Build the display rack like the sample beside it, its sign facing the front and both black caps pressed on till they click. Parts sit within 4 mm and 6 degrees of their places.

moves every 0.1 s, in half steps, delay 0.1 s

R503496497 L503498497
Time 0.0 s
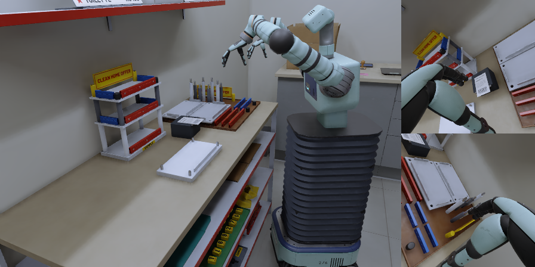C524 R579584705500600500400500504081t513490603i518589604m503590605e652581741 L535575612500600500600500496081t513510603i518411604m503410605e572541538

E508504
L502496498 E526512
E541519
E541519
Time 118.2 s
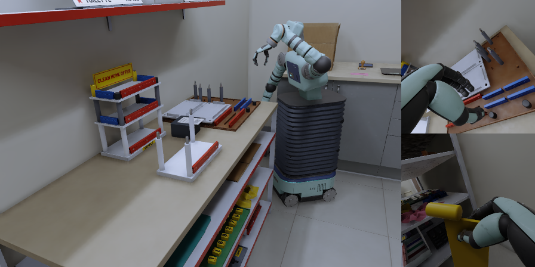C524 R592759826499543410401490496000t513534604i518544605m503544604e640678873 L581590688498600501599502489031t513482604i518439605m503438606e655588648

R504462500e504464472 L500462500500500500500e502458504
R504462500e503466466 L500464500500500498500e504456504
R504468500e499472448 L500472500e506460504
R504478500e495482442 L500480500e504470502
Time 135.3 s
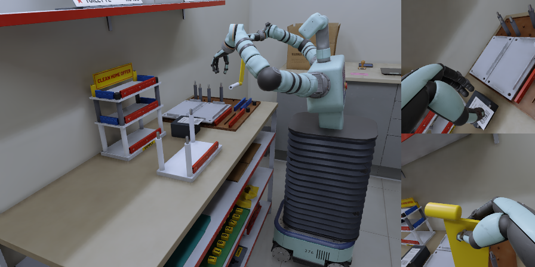C524 R561565710453543423413491548000t513534604i518544605m504544605e666579757 L519581606500600501576501434031t513482604i518439605m503438606e561574531

hold
hold
hold
hold
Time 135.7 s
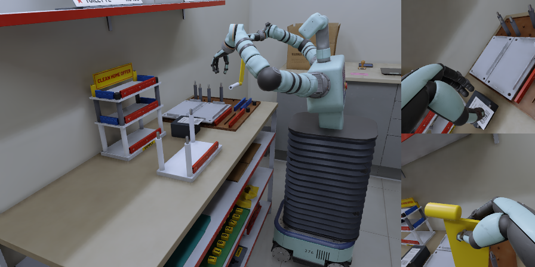C524 R561565710453543423413491548000t513534604i518544605m504544605e666579757 L519581606500600501576501434031t513482604i518439605m503438606e561574531

hold
hold
hold
hold
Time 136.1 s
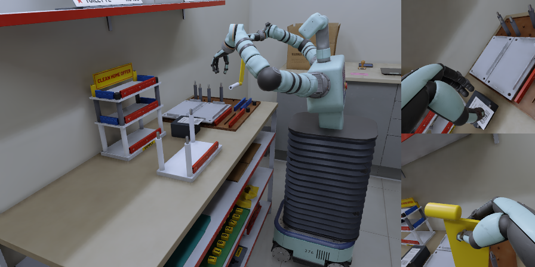C524 R561565710453543423413491548000t513534604i518544605m504544605e666579757 L519581606500600501576501434031t513482604i518439605m503438606e561574531

hold
hold
hold
hold
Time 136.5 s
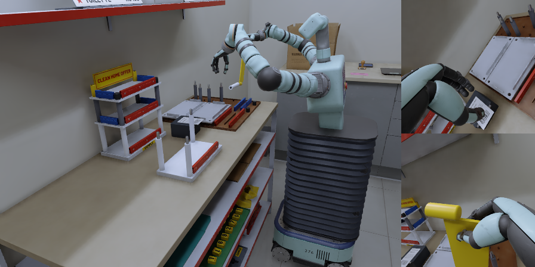C524 R561565710453543423413491548000t513534604i518544605m504544605e666579757 L519581606500600501576501434031t513482604i518439605m503438606e561574531

hold
hold
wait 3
R485502492502500499500
R464506482
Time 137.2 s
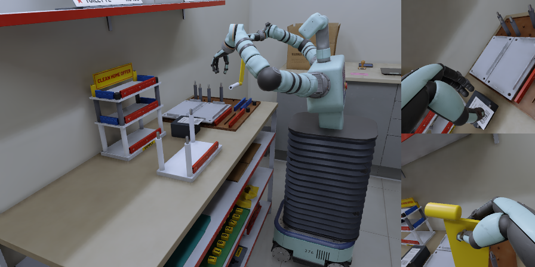C524 R561565710453543423413491548000t513534604i518544605m504544605e666579757 L519581606500600501576501434031t513482604i518439605m503438606e561574531

R448510476503500496500
R439512474505500496500
R438514472505502497500
R440514471504502498500
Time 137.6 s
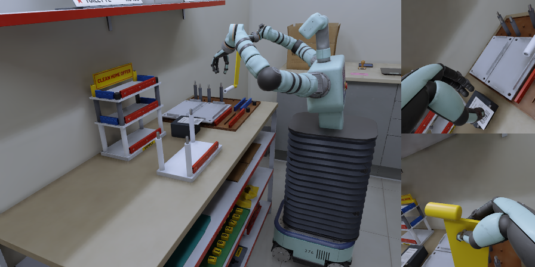C524 R550568705455547424412492547000t513534604i518544605m504544605e652581756 L519581606500600501576501434031t513482604i518439605m503438606e561574531

R440514471504500498500
R440514471505500497500
R440518473505502496500
R441522475503502496500t508542469m501485491
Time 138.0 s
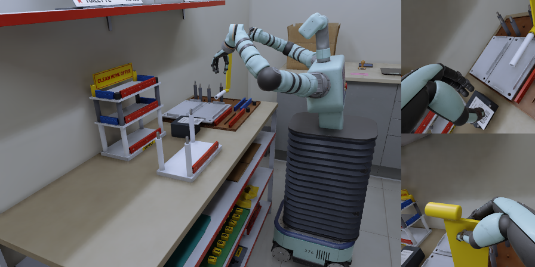C524 R536572699456551426412493547000t513534604i518544605m504544605e637582751 L519581606500600501576501434031t513482604i518439605m503438606e561574531

R450524480504502498500
R460528482
R468528484502500499500
R472530487502500499500
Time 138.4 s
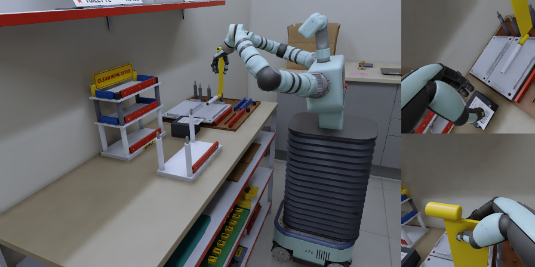C524 R524579694457554428412494548000t513534604i518544605m503544605e626584746 L518581606500600501576501434031t513482604i518439605m503438606e561574531

R475528490502502499500
R482524491
R493512495500500500500
R500500500
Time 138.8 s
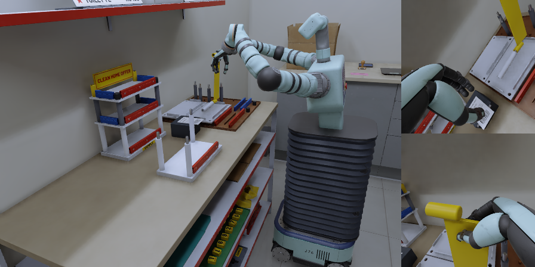C524 R518586691457556429412494548000t513534604i518544605m503544605e621587742 L519581606500600501576501434031t513482604i518439605m503438606e561574531

hold
hold
hold
hold
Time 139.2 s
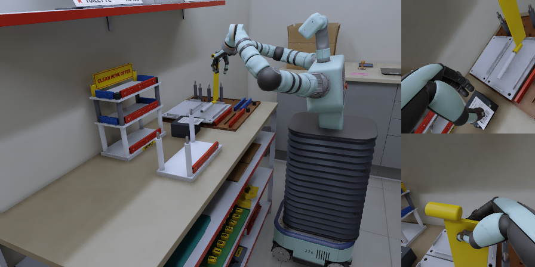C524 R517586691458556429412494548000t513534604i518544605m503544605e620587742 L519581606500600501576501434031t513482604i518439605m503438606e561574531

hold
hold
hold
hold
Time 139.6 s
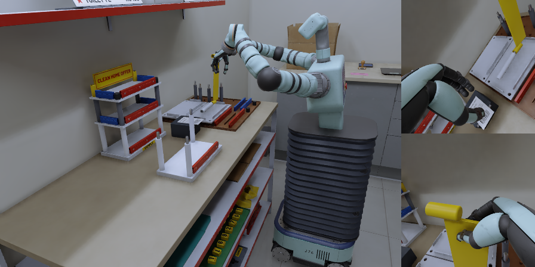C524 R517586691458556429412494548000t513534604i518544605m503544605e620587742 L519581606500600501576501434031t513482604i518439605m503438606e561574531

hold
hold
hold
hold
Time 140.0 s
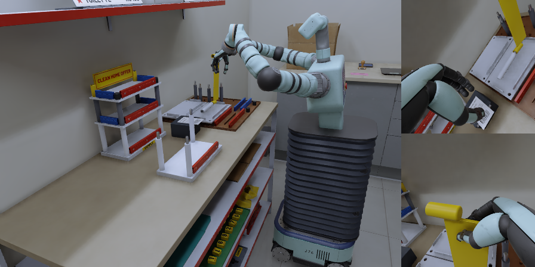C524 R517586691458556429412494548000t513534604i518544605m503544605e620587742 L519581606500600501576501434031t513482604i518439605m503438606e561574531

hold
hold
hold
hold
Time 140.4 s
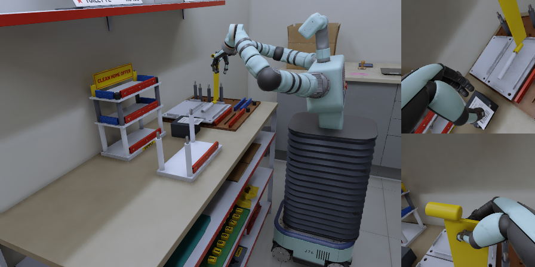C524 R517586691458556429412494548000t513534604i518544605m503544605e620587742 L519581606500600501576501434031t513482604i518439605m503438606e561574531

hold
hold
hold
R504498498500500500500
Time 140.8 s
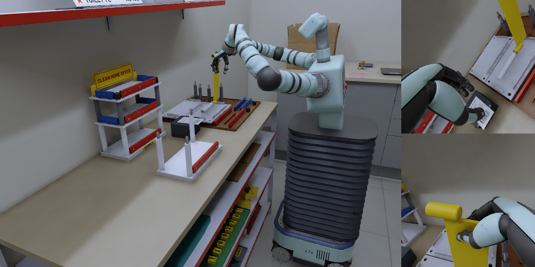C524 R517586691458556429412494548000t513534604i518544605m503544605e620587742 L519581606500600501576501434031t513482604i518439605m503438606e561574531

R504498498502500499500
R501498497
R501500497502500499500
R501500497
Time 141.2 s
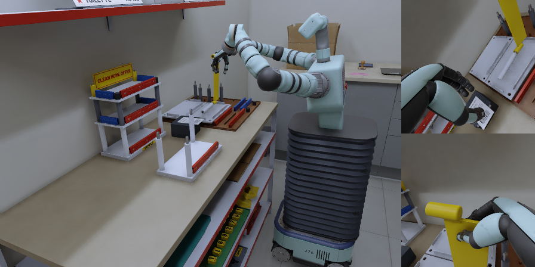C524 R517587691458557430412494548000t513534604i518544605m503544605e620587742 L519581606500600501576501434031t513482604i518439605m503438606e561574531

R501500497502500499500
R503500496
R503500496502498499500
R503500496
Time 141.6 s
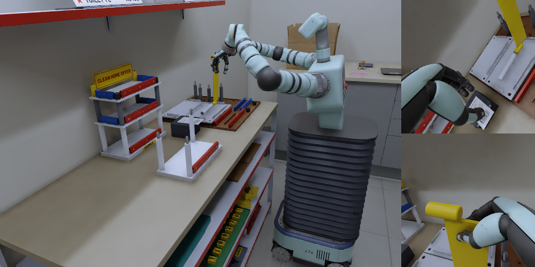C524 R516588690459559431412494548000t513534604i518544605m503544605e619586741 L519581606500600501576501434031t513482604i518439605m503438606e561574531

R501498497502500499500
R502498499
R502500499502500499500
R501500497
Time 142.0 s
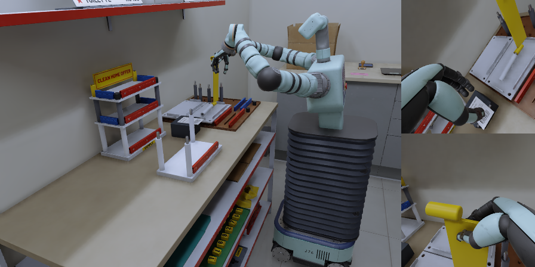C524 R516588690460560431412494547000t513534604i518544605m503544605e618586740 L519581606500600501576501434031t513482604i518439605m503438606e561574531

R501498497502500499500
R503498496502500499500
R503496496502500499500
R504496498502500499500
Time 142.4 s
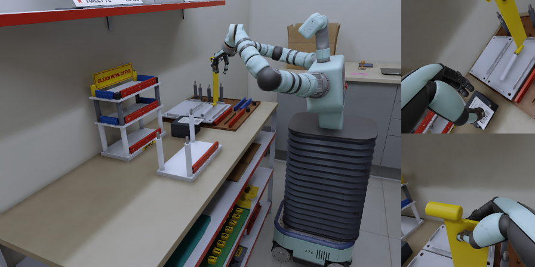C524 R516589689460562432412495547000t513534604i518544605m503544605e618586740 L519581606500600501576501434031t513482604i518439605m503438606e561574531

R504496498502500499500
R504496498502500499500
R502496499502500499500
R502496499502500499500
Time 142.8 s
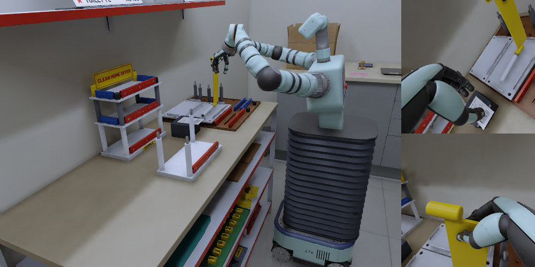C524 R515589688461564434412495546000t513534604i518544605m503544605e617585739 L519581606500600501576501434031t513482604i518439605m503438606e561574531

R504496498502500499500
R503496496502500499500
R503496496504500500500
hold
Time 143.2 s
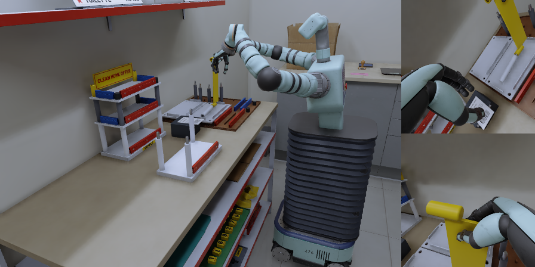C524 R515589688462565435412495546000t513534604i518544605m503544605e616584738 L519581606500600501576501434031t513482604i518439605m503438606e561574531

R502496499502500499500t507542469
R502496499502500499500
R504496498502500499500
R504496498504500498500
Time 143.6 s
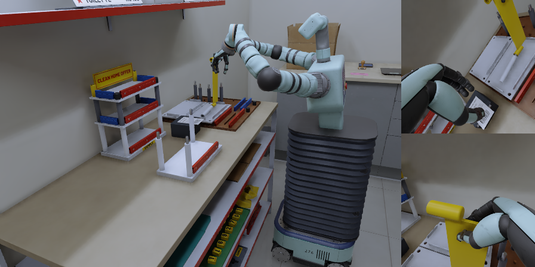C524 R515589687462567436411494546000t513534604i518544605m503544605e616584738 L519581606500600501576501434031t513482604i518439605m503438606e561574531

R504496498
R503496496502500499500
R501496497502500499500
R502494499504500498500
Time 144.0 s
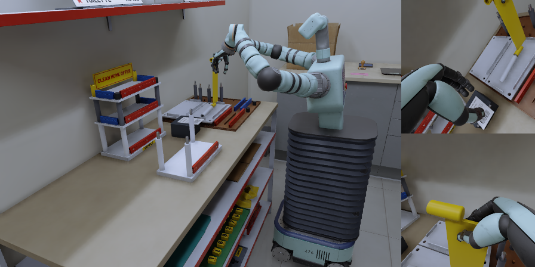C524 R515590687463569438411494546000t513534604i518544605m503545605e615583737 L519581606500600501575501434031t513482604i518439605m503438606e561574531

R504494498
R504496498502500499500
R504498498504500498500
R502496499
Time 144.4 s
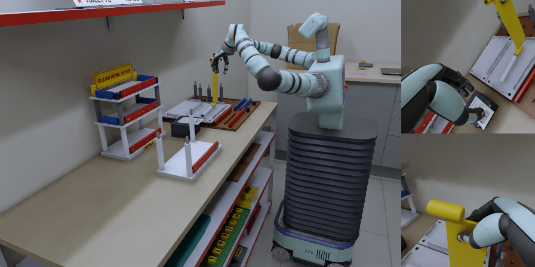C524 R514589686464571439411494546000t513534604i518544605m503545605e614582736 L519581606500600501576501434031t513482604i518439605m503438606e561574531

R502496499502500499500
R504496498502500499500
R504496498503500501500
R504496498504500500500
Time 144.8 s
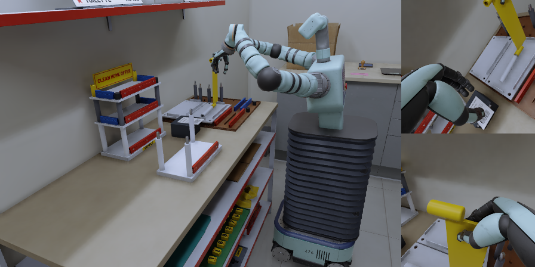C524 R514590686465573441411494546000t513534604i518544605m503545605e614581735 L519581606500600501576501434031t513482604i518439605m503438606e561574531

R502496499504500498500
R502496499
R504496498502500499500
R504496498
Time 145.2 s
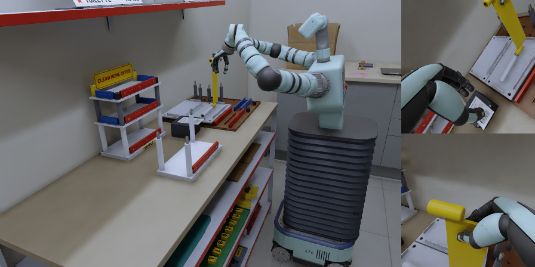C524 R514590686465574442411494546000t513534604i518544605m503545605e613581734 L519581606500600501576501434031t513482604i518439605m503438606e561574531

R504496498502500499500
hold
hold
hold
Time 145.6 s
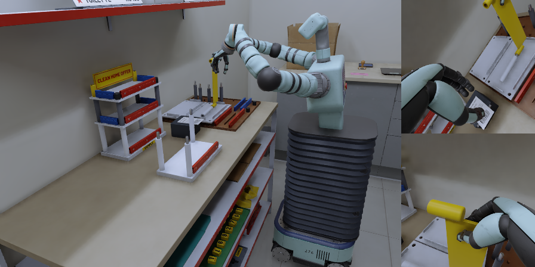C524 R514590685466575444411494545000t513534604i518544605m503545605e613580734 L519581606500600501576501434031t513482604i518439605m503438606e561574531

hold
hold
R505494502
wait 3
R505496506
R508498512
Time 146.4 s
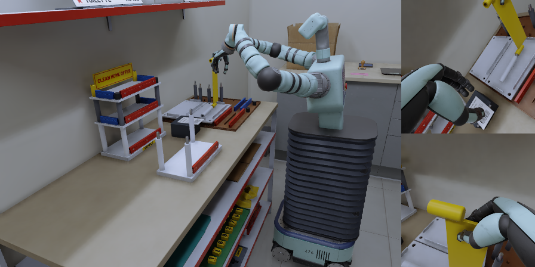C524 R514589685466575443411494545000t513534604i518544605m503545605e613580734 L519581606500600501576501434031t513482604i518439605m503438606e561574531

R511498513
R511496513
R510496515
R510498515
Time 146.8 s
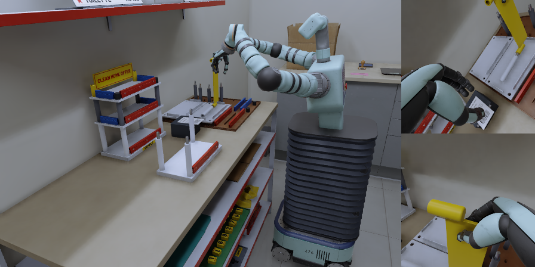C524 R515590688466575443411494545000t513534604i518544605m503545605e614580736 L519581606500600501575501434031t513482604i518439605m503438606e561574531

R509498514
R508496512
R508496512
R508498512
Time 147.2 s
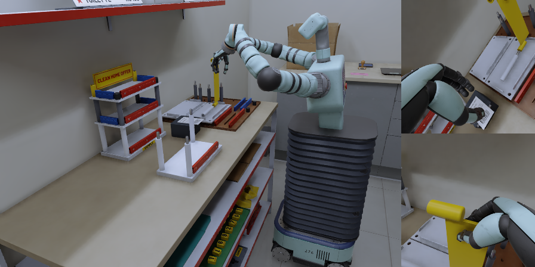C524 R516590691466575443411494545000t513534604i518544605m503545605e616581737 L519581606500600501576501434031t513482604i518439605m503438606e561574531

hold
R505496502m502484490
hold
hold
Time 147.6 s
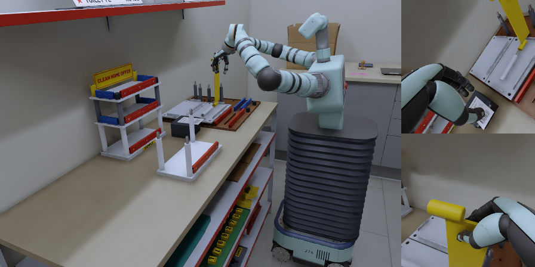C524 R517590692466575443411494545000t513534604i518544605m503545605e617581738 L519581606500600501576501434031t513482604i518439605m503438606e561574531

R504478500
R505458502
R508448503
R512446503503500501500
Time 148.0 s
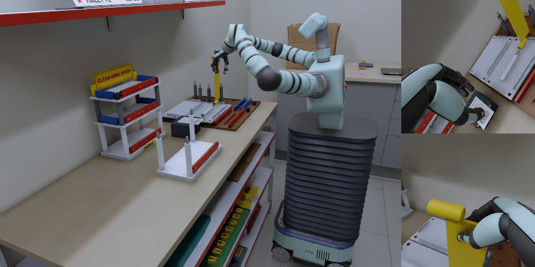C524 R517586692466575443411494545000t513534604i518544605m503545605e617579738 L519581606500600501575501434031t513482604i518439605m503438606e561574531

R529448506505496502500
R551454513508494503500
R573462518513492505500
R590470521516490506500
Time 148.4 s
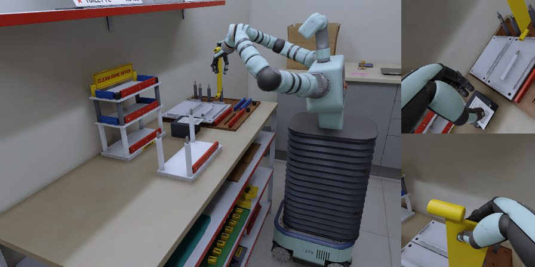C524 R523576694466577446410491543000t513534604i518544605m503545605e621574739 L518581606500600501575501434031t513482604i518439605m503438606e561574531

R597474522516488506500e575484541
R598474519516488506500e572484534
R596474520518488505500e572490530
R595476521518488505500
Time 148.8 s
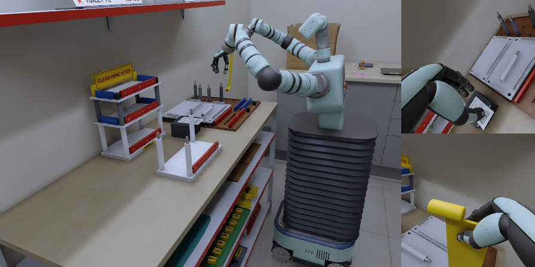C524 R543570698466581453408481534000t513534604i518544605m503545605e636570748 L519581606500600501575501434031t513482604i518439605m503438606e561574531

R593478522520486506500
R586484523523484507500
R569496522526484508500
R546508522528482507500
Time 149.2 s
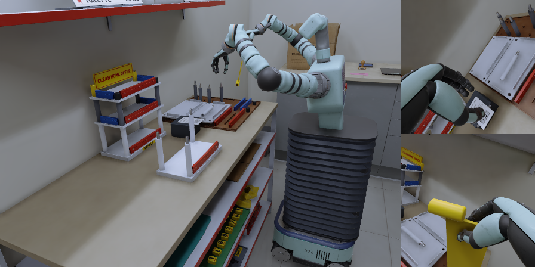C524 R562566703466586463406472521000t513534604i518544605m503545605e654569753 L519581606500600501575501434031t513482604i518439605m503438606e561574531

R528516522528482508500
R514522520527482509500
R502526519527482509500
R496528520528482508500
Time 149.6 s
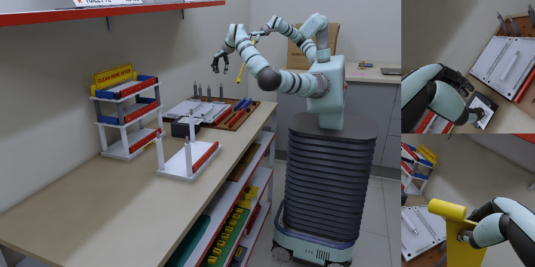C524 R569570709463590477407463502000t513534604i518544605m503545605e663572755 L519581606500600501575501434031t513482604i518439605m503438606e561574531

R491532518528484508500
R486534518527484509500
R484536517527482509500
R481538516527482509500
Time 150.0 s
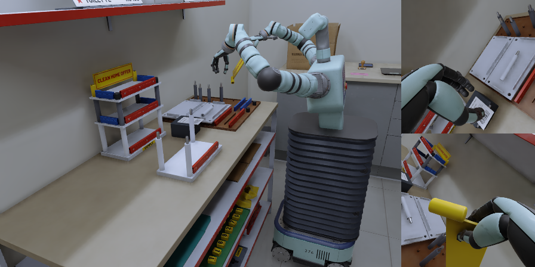C524 R567578713459591491411458482000t513534604i518544605m503545605e664576756 L519581606500600501575501434031t513482604i518439605m503438606e561574531

R481538516527484509500
R482536518528484511500
R482536518528482511500
R482538518529482510500
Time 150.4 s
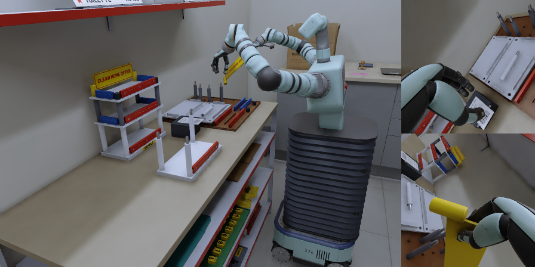C524 R561587718453588504418458461000t513534604i518544605m503545605e663582757 L519581606500600501575501434031t513482604i518439605m503438606e561574531

R482540518529484510500m502483489
R481540516527484509500
R481540516527482509500
R479542517528482511500
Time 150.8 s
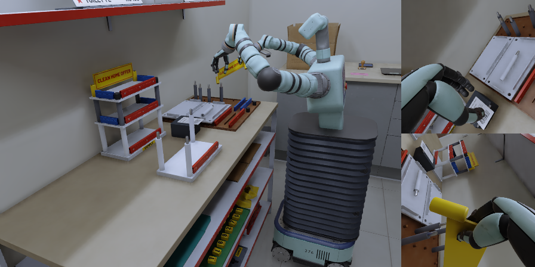C524 R556596722445582515427463442000t513534604i518544605m503545605e661588758 L519581606500600501576501434031t513482604i518439605m503438606e561574531

R478544515528484511500
R480544514527484509500
R482542513526486508500
R483540510524488508500
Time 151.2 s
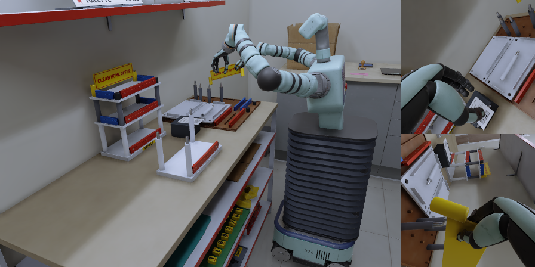C524 R551607726437574523439471426000t513534604i518544605m504545605e659595758 L519581606500600501576501434031t513482604i518439605m503438606e561574531

R482540509520488508500
R482540509520488508500
R482544509521488507500
R481546507521486507500
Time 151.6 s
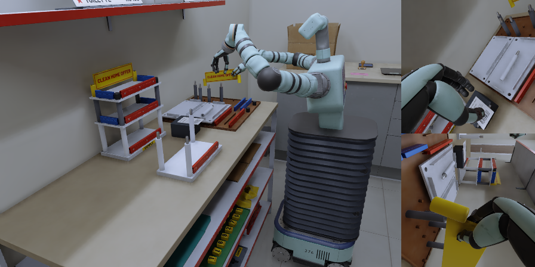C524 R546616729431566529448481417000t513534604i518544605m504545605e656602758 L519581606500600501576501434031t513482604i518439605m503438606e561574531

R478548506520486508500
R478550506520488508500
R483542506517490507500
R488530503513494505500
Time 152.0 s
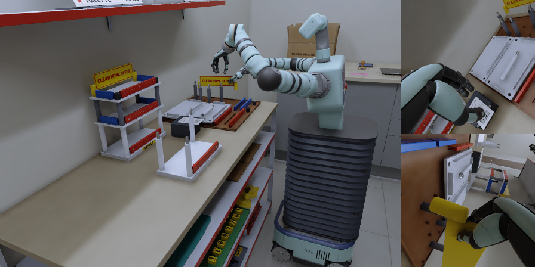C524 R540628731424558530457492410000t513534604i518544605m504545605e653609757 L519581606500600501576501434031t513482604i518439605m503438606e561574531

R496516500508496503500
hold
hold
hold
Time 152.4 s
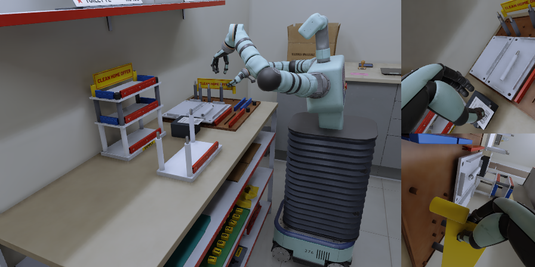C524 R538633731422554531461496408000t513534604i518544605m504545605e651612756 L519581606500600501575501434031t513482604i518439605m503438606e561574531

hold
hold
R502496499
R501494497
